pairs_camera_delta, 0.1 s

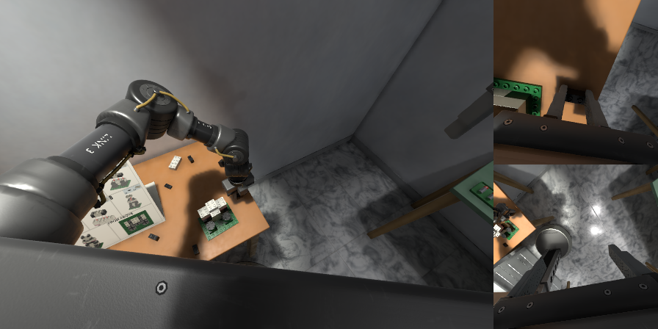R 381 -58 299, 0 55 84, 100 -6 4, 110. L -31 118 786, 0 55 83, 87 -41 27, 30. Camera 739, 0 -55 -83

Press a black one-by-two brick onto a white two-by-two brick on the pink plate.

R: position x=+0 y=+0 z=+0 rotation rx=+0.0 ry=+0.0 rz=+0.1 | L: position x=+0 y=-11 z=-17 rotation rx=+0.0 ry=+0.3 rz=+0.4 grip=-30
